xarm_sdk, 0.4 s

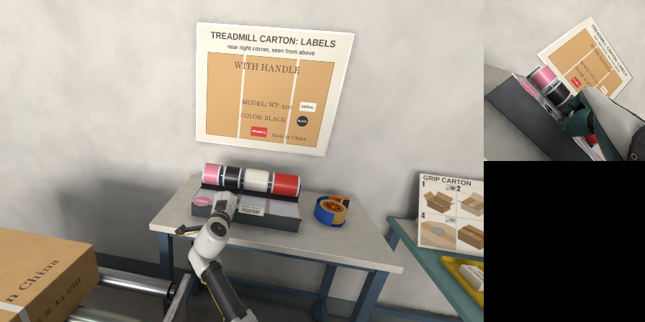R 631 -496 87, 39 -68 -62, 53 -38 76, 0, tips 15 40 125, 17 52 125, 7 45 64, -10 42 58, -21 41 52. Base. Head -42 16. Camera 130 -68 525, 67 -64 -37, -66 -74 8
arm.set_servo_cartesian([631.2, -496.2, 87.4, 129.1, 12.1, 39.6])
arm.set_gripper_position(0)
arm.move_thumb(15.4, 40.4, 124.6)
arm.move_index(16.5, 52.0, 125.2)
arm.move_middle(6.7, 44.6, 64.2)
arm.move_ring(-10.3, 41.6, 57.6)
arm.move_little(-21.5, 41.0, 52.3)
base.move(0.0, 0.0, 0.0)
head.move(-42.1, 16.0)

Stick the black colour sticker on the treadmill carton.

arm.set_servo_cartesian([634.8, -492.9, 103.0, 130.7, 10.4, 39.8])
arm.move_thumb(15.5, 48.9, 121.8)
arm.move_index(17.4, 45.6, 122.9)
arm.move_middle(6.7, 44.6, 64.0)
arm.move_ring(-10.7, 41.9, 57.2)
arm.move_little(-20.6, 40.1, 52.8)
base.move(0.0, -0.1, 0.0)
head.move(-42.2, 16.0)
